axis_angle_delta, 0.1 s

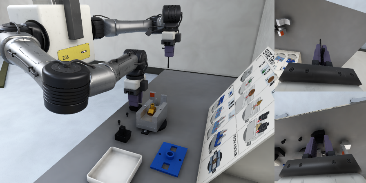R 406 -47 40, 0 0 -100, 3 100 0, 25. L 470 200 186, 0 0 -100, 0 100 0, 5. Base. Camera 701 -684 390, -38 83 -40, 91 41 -2

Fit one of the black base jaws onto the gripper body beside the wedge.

right gripper: 0.0
left position: 0.0 0.0 0.0; gripper: 0.0
